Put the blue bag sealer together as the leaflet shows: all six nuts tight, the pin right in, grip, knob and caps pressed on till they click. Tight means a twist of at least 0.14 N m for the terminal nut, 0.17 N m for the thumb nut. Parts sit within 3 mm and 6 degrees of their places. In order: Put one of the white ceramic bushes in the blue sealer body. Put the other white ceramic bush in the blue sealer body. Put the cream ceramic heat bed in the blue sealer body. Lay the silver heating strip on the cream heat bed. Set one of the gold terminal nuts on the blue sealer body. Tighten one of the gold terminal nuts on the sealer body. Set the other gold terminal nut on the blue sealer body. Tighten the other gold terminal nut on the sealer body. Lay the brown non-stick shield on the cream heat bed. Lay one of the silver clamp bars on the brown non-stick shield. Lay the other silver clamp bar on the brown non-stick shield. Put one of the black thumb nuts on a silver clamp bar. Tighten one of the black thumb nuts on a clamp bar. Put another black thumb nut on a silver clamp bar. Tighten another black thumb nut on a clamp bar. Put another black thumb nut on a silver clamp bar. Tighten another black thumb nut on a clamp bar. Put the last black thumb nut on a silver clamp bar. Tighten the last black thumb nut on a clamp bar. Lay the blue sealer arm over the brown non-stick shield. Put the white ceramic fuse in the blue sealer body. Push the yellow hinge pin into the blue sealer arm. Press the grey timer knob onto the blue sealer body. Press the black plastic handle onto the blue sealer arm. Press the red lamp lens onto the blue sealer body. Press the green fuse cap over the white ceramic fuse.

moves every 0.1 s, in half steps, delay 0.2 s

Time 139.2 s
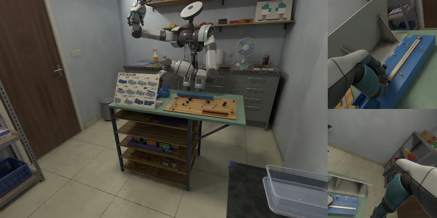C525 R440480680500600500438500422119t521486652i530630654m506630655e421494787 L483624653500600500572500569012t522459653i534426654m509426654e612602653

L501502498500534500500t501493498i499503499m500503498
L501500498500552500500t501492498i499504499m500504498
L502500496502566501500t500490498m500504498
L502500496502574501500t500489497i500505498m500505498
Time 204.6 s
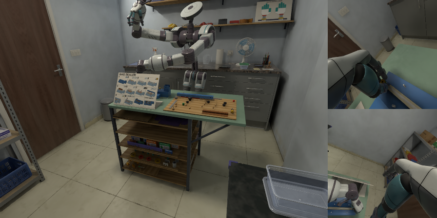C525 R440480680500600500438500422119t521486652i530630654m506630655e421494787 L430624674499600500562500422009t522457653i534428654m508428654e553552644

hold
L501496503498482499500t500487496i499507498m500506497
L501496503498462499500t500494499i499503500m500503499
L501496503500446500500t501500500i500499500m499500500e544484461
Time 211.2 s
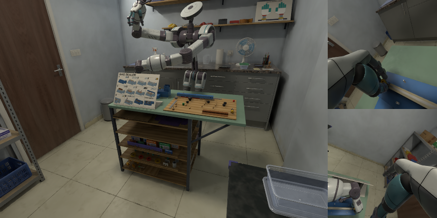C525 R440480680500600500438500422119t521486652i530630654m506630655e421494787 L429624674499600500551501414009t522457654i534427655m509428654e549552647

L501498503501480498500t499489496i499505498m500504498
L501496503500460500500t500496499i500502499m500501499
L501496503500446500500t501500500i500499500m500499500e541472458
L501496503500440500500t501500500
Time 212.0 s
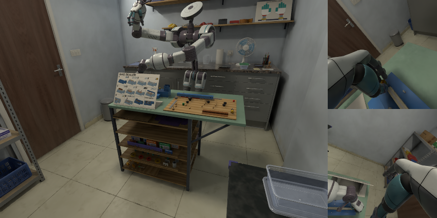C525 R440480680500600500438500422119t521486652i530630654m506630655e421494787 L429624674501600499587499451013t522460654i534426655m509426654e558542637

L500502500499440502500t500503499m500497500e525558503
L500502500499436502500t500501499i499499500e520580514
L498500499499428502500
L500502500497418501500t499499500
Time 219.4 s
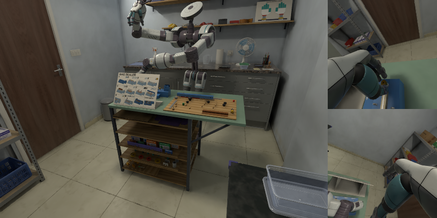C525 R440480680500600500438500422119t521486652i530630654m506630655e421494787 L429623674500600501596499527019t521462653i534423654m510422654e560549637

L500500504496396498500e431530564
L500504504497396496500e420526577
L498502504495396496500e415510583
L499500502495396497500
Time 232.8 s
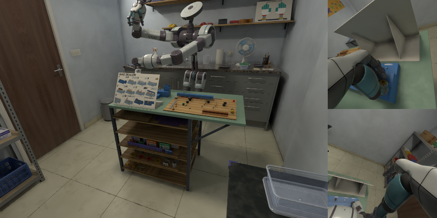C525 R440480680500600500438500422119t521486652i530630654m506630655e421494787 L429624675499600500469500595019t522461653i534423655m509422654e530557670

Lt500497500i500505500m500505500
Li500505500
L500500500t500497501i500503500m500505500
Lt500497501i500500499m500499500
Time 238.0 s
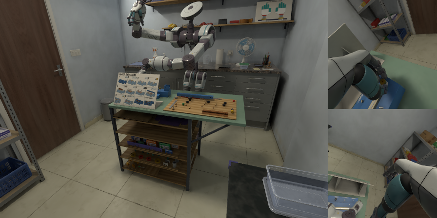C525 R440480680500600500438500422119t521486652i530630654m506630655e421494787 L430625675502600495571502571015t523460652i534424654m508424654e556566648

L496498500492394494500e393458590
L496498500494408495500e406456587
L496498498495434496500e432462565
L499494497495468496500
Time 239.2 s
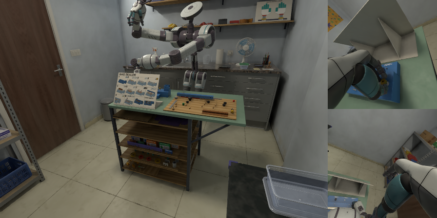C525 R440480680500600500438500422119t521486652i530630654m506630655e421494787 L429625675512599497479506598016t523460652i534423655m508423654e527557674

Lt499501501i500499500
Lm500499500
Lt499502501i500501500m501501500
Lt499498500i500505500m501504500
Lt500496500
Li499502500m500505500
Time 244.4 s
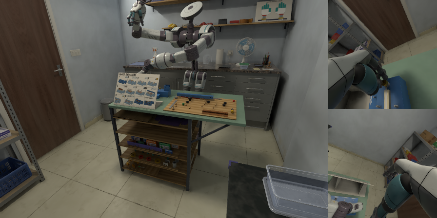C525 R440480680500600500438500422119t521486652i530630654m506630655e421494787 L429625674495599489600506504000t512439646i535430655m509433654e561544636

hold
L500500500500500500500t511485494m500515492
hold
Li496520492
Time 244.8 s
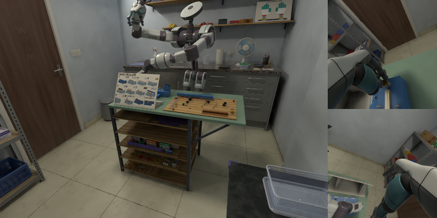C525 R440480680500600500438500422119t521486652i530630654m506630655e421494787 L429624674494599488600506504000t514440647i534430656m508432655e561544636

Lt510484493m497516491
Lt509485492m496516491
Lm496515491
Lt509486492i494518493m498514492
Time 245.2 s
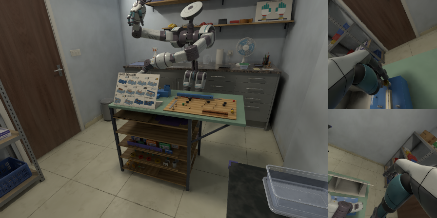C525 R440480680500600500438500422119t521486652i530630654m506630655e421494787 L429624673494599488600506504000t516441648i537430656m510431656e561544636

Lt509493495i494515494m500510494
L503500504t508508501i497503497m501499498
Lt506521504i498493499m502488501
Lt506523505i500490500m501486502
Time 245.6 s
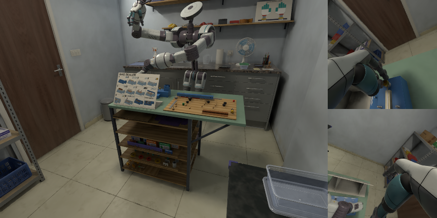C525 R440480680500600500438500422119t521486652i530630654m506630655e421494787 L429624673494599488600506504000t515441646i536431656m505432655e561544636

Lt508525507i500492500m502490502
Lt507517506i499497500m501497500
Lt502504503m501501499
Lt499496500
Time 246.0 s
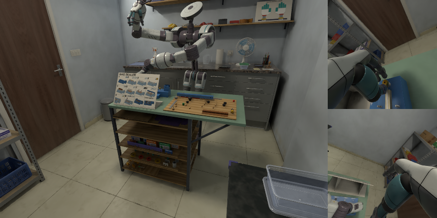C525 R440480680500600500438500422119t521486652i530630654m506630655e421494787 L429624674494599488600506503022t521463651i535422655m507419657e561544636

Lt498494499i500501500
Lm501501499
Lt499497500
hold
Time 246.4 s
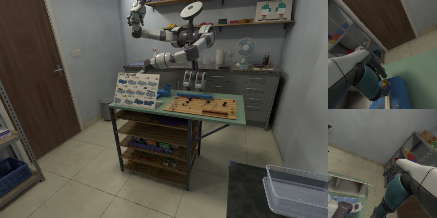C525 R440480680500600500438500422119t521486652i530630654m506630655e421494787 L429624674495599488600506504024t522465653i533422655m508420656e561544636

Lm500501500
L501506503503490499500
L505510509504474497500
L504508511504454497500
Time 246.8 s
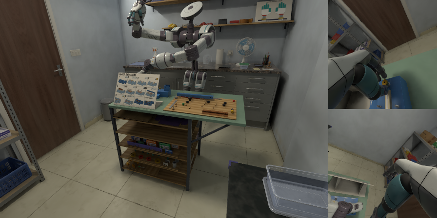C525 R440480680500600500438500422119t521486652i530630654m506630655e421494787 L429624674494599488600506504020t522463653i534422655m509421655e561544636

L501502507503436499500e470528530
L498498504501420498500
L496498503501410498500e440530553
L496502503503406499500
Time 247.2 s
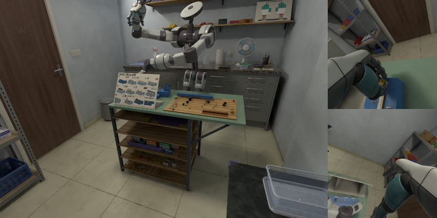C525 R440480680500600500438500422119t521486652i530630654m506630655e421494787 L430625675499600491594504534020t521462653i534422655m509422655e558550639

L497504501501406498500e431530573
L497502501500406500500
L499500502500408500500e433522581
L500504500501418498500
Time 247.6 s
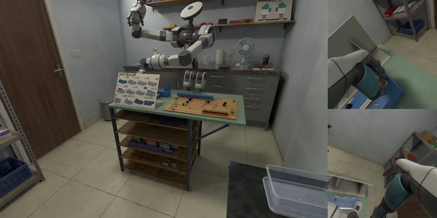C525 R440480680500600500438500422119t521486652i530630654m506630655e421494787 L430625675505600496552501585020t521462653i534422655m509422655e546557652

L496502498498430499500e444492559
L498502499498456499500
L500500500498482499500e481486515
hold
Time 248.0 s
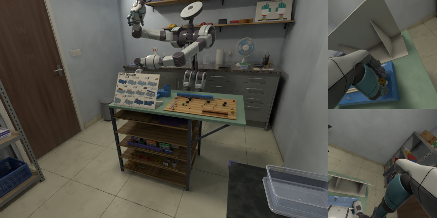C525 R440480680500600500438500422119t521486652i530630654m506630655e421494787 L429626675505600501494499600020t521462653i534422655m509422655e534560666

hold
hold
hold
Lt500499501m500504500
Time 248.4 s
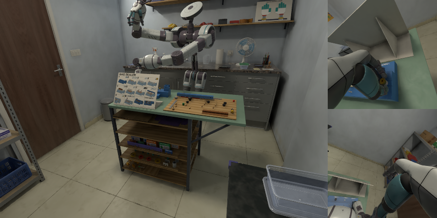C525 R440480680500600500438500422119t521486652i530630654m506630655e421494787 L429626675505600501486500599020t521462653i534422655m509422655e531558668

Lt500497501m500506500
Lt500496500m500501499
Lt500494500m500500499
Lt500494500
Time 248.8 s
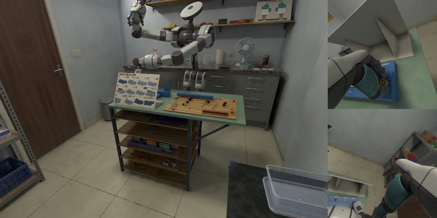C525 R440480680500600500438500422119t521486652i530630654m506630655e421494787 L429626675505600501487500599018t521461654i534422655m509423656e531558668

Lt500495500
Lt500497499i500502500m500503499
Lt501486495i499508498m499509497
Lt503475490i498513496m499514494
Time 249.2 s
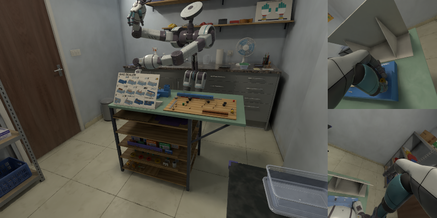C525 R440480680500600500438500422119t521486652i530630654m506630655e421494787 L429626675505600501487500599013t521456654i534423655m509422655e531558668

Lt504470487i498515494m499517492
L500500500500504500500i498513495
L501500498500514500500i498514495m498517492
L503500499500526500500
L504500497500540500500
L504498497502554501500e538484445
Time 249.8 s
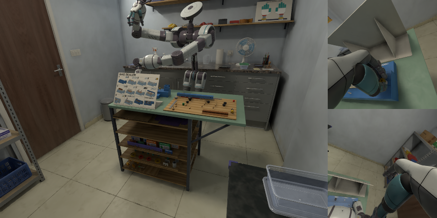C525 R440480680500600500438500422119t521486652i530630654m506630655e421494787 L429626675505600500492500600009t521453653i534425654m509424654e532558667

L504498497503566499500
L502498496503572499500
L502498496502566501500e550478444
L500498496502552501500t497473488m501512494
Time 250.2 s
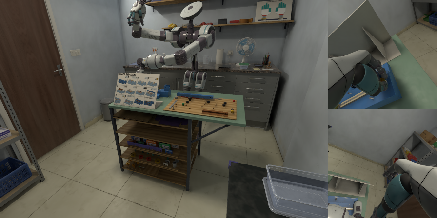C525 R440480680500600500438500422119t521486652i530630654m506630655e421494787 L430626676505600498529500596006t525453652i535426654m508427653e539555657

L497498496502528501500
Lt494473489m501509496
hold
hold
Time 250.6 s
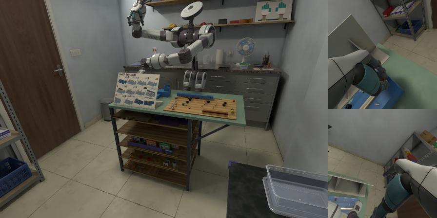C525 R441480680500600500438500422119t521486652i530630654m506630655e421494787 L430626675505600497562500579004t528452652i535425654m508429653e547552648

L496500500500512500500t493473488i496515495
L496500500500524500500
L496498500500528500500
L494500499500528500500t492473488i497516494m500507496e513486482
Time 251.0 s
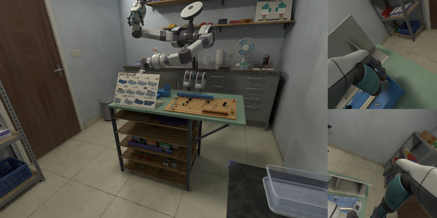C525 R440480680500600500438500422119t521486652i530630654m506630655e421494787 L430626675504600497564500577005t528452653i535425654m508429653e548552648

L494500499500518500500
Lt490473488m500506497
hold
hold
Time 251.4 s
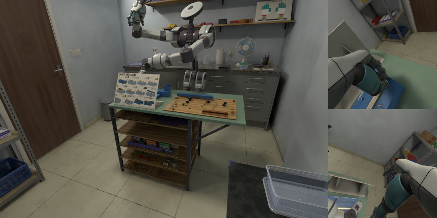C525 R441480680500600500438500422119t521486652i530630654m506630655e421494787 L431626675504600496576500565004t528452653i535424654m508431652e551550644

L498502499500500500500
Lt489473488m501506497
hold
hold
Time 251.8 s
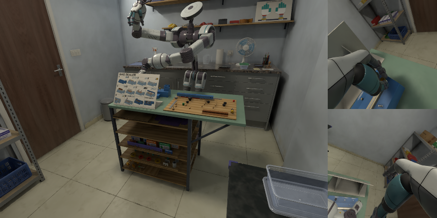C525 R440480680500600500438500422119t521486652i530630654m506630655e421494787 L431626675504600496576499565004t527452653i535424654m507431653e551550644

L500500500500500500500
Lt490474488m501506497
L498502499
Lt505477491i495519493m500507497
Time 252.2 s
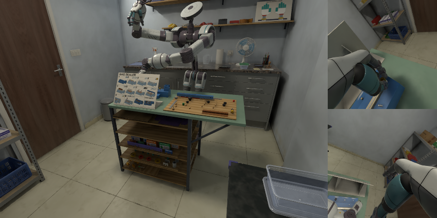C525 R440480680500600500438500422119t521486652i530630654m506630655e421494787 L431626675504600496575500566005t524452653i535424654m508430653e551551644

Lt516483494i496516495m499508496
Lt516488495
hold
Lt515492496i497514495m499512494
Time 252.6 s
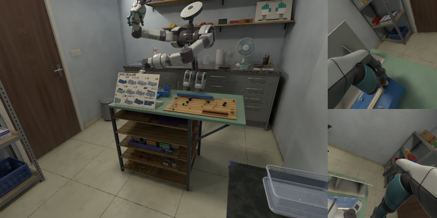C525 R440480680500600500438500422119t521486652i530630654m506630655e421494787 L430626674503600496576500565000t508436645i534427654m509427654e551550644

Lt512493496m499511495
Lt510501499i497510496m499505498
Lt510517504i499501499m500496502
Lt507528506i499496500m500490503
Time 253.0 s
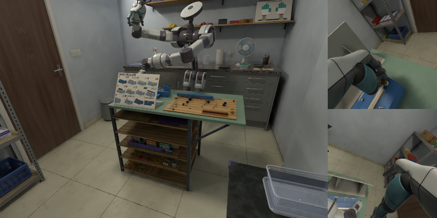C525 R440480680500600500438500422119t521486652i530630654m506630655e421494787 L430625674504600496576500565000t510435644i534427654m509429653e551550644

Lt508530507i500495500m500489504
Lt507529509i500497500m500494502
Lt510517506m500499500
Lt504503503m500501499
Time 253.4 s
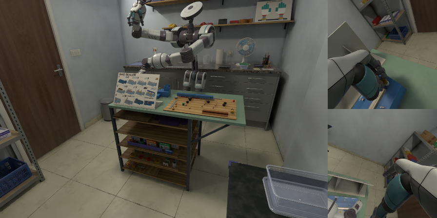C525 R440480680500600500438500422119t521486652i530630654m506630655e421494787 L431625674504600496576500565013t516454647i534422655m508420656e551550644

Lt501496501i499502500m501502499
Lt498494500
Lm500502499
Lt499498500
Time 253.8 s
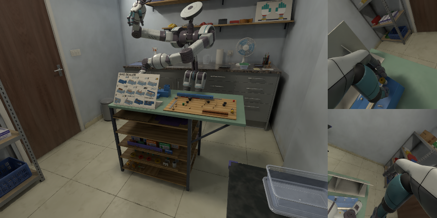C525 R440480680500600500438500422119t521486652i530630654m506630655e421494787 L431626675504600496576499565027t523467652i534421655m509419656e551551644

L500500500i500502500m500501499
Lt500502501i500498500m500497500
Lm500497500
L500498500m500498499
L497480501500504500500
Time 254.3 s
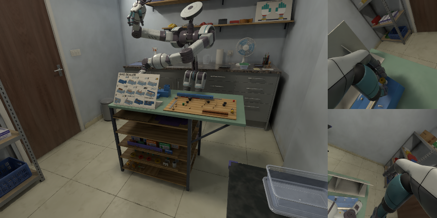C525 R440480680500600500438500422119t521486652i530630654m506630655e421494787 L430626675504600496576499565023t521464653i534421655m509421655e551551644

L496460500
L504434493e506464483
L518424482500500500500e518456473
L546434460e548460457
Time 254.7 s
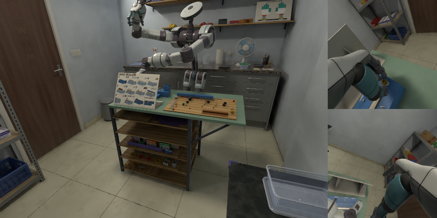C525 R440480680500600500438500422119t521486652i530630654m506630655e421494787 L430622675504600496577500564026t521466653i533419655m509419654e551549643

L571462441e574474445
L579484434e582486447
L571496441e577494457
L551498456e556494472
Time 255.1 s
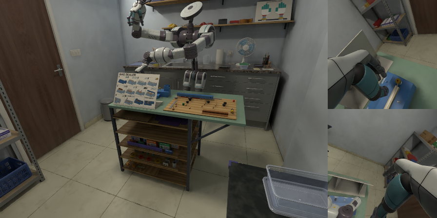C525 R440480681500600500438500422119t521486652i530630654m506630655e421494787 L439609668503600495577501564026t521466653i533419655m509419654e561541635

L533502474e536496482
L516504490
hold
hold
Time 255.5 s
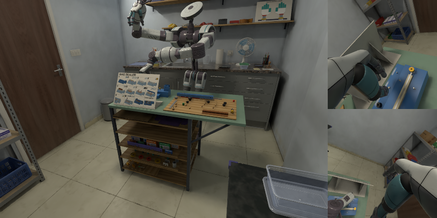C525 R440480680500600500438500422119t521486652i530630654m506630655e421494787 L451608658503600496577500564026t521466653i533419655m509419654e573540628

hold
hold
hold
Lt500501500i500497500m500501500
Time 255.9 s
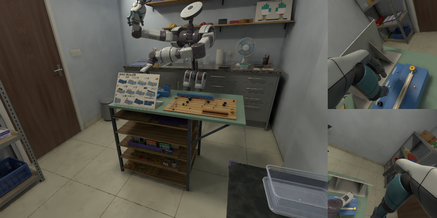C525 R440480680500600500438500422119t521486652i530630654m506630655e421494787 L451608658504600496577500564026t521466653i533419655m509419654e574540627

Lt500511502i499485503m499508495
Lt500527503i497472503m498525471
Lt500538500i490461498m499526451
Lt500535496i491469495m500515455
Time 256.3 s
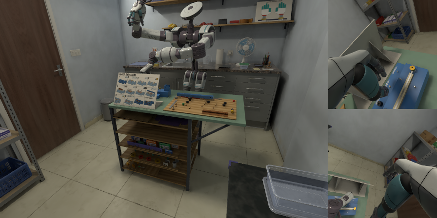C525 R440480680500600500438500422119t521486652i530630654m506630655e421494787 L451608658504600496577500564031t521468654i533414656m509421653e574540627

Lt500523496i492481495m501501472
Lm501499487
hold
hold
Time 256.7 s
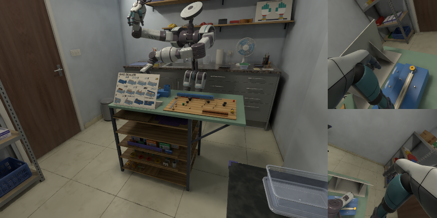C525 R440480680500600500438500422119t521486652i530630654m506630655e421494787 L451608658504600496577500564080t521510653i523373653m508446599e574540627

L516502490500498500500t500491501i500504501m500500499
L537504478500496500500t500488502i500507502
L563510462500494500500t500487501i500509502e562500477
L584512452500492500500t500489500i500510501e582498473
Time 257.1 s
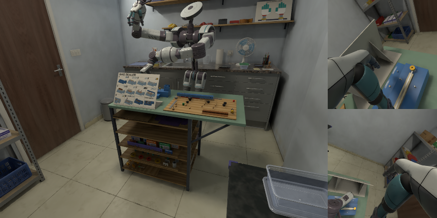C525 R440480680500600500438500422119t521486652i530630654m506630655e421494787 L452608657504600496577500564083t521512652i522371653m508446593e575540627

L597514443500492500500t500489500i500510500e599500471
L605518440500492500500t500490500i500510500e606500474
L606518438501490498500t500491497i500510500e609500478
L606514438501490498500t501490490i500510497e608496484
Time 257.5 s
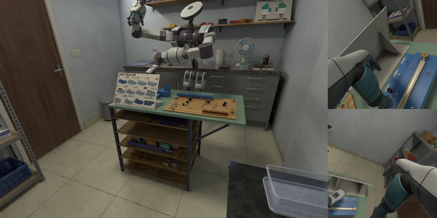C525 R440480680500600500438500422119t521486652i530630654m506630655e421494787 L468610647503600496573501568060t522495653i522385655m508446593e591540621

L606516438501490498500t502489484i500510491e608494488
L604516438501490498500t502492484i502509486e610492494
L603514435501490498500i502509484e607492499
L601516434500490500500t500497495i501503492e606490506
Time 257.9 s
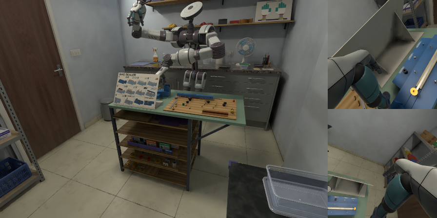C525 R440480680500600500438500422119t521486652i530630654m506630655e421494787 L491614634504600496568500573038t523481644i522399651m508446593e615539618

L602518432500490500500i500502497e605490509
L600516429500490500500t500496499i500501502m500500499e602486514
L598518428501490498500t500501500i500501498m500500499e599488517
L595514424500490500500t500501502i500501499e592486521
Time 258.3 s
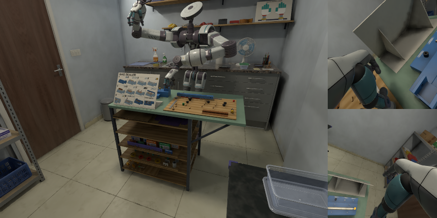C525 R440480680500600500438500422119t521486652i530630654m506630655e421494787 L513617620504600496563501578029t524475633i524407637m508446593e638537618

L596516422502490501500t501497501i501505498m500500497e587486523
L594516422502490501500t500500499i500500499m500500501e582484524
L592516421500490500500t500499500i500500499m500500501e576484526
L590516417499490502500t500501499m500500502e567486526
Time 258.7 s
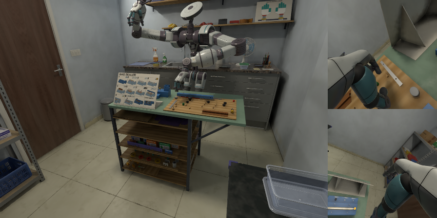C525 R440480680500600500438500422119t521486652i530630654m506630655e421494787 L534621604504600497557500582027t524475634i524409636m508446592e658535623

L588516416501490503500t500501500e558490526
L587516414502490501500e551488523
L584514410500492500500e541488520
L584518410500490500500e534490517
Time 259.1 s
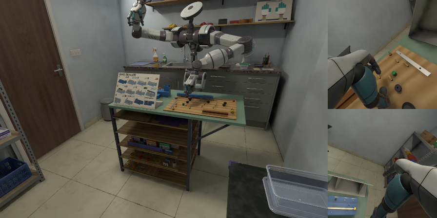C525 R440480680500600500438500422119t521486652i530630654m506630655e421494787 L553624586503600498551500586026t524474633i525409635m508446593e673532628

L583514409499490502500
L583514409501490503500
L584516410501490503500
L582514411499490502500
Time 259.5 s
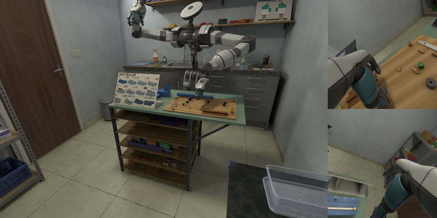C525 R440480680500600500438500422119t521486652i530630654m506630655e421494787 L571628567502600499545500589027t524475633i525409635m508446593e681530632

L574514418499492502500e505496503
L565512427499492502500e500494500
L548508448
L532506467498496499500
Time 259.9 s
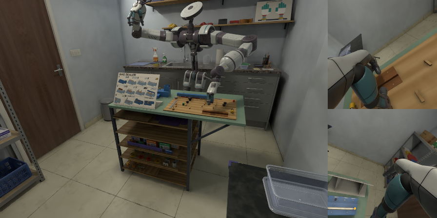C525 R440480680500600500438500422119t521486652i530630654m506630655e421494787 L588631548501600500539499592027t524475633i525409635m508446593e683529633

L516504486
hold
hold
hold
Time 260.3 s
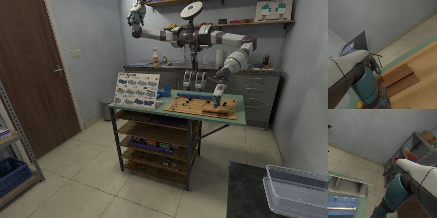C525 R440480680500600500438500422119t521486652i530630654m506630655e421494787 L595632540500600500536500593027t524475633i525409635m508446593e683529633

L496516498t500498500i500502500
L493530496t500495500i501505500
L493546496t500495500
L494550495t500496500i501505500
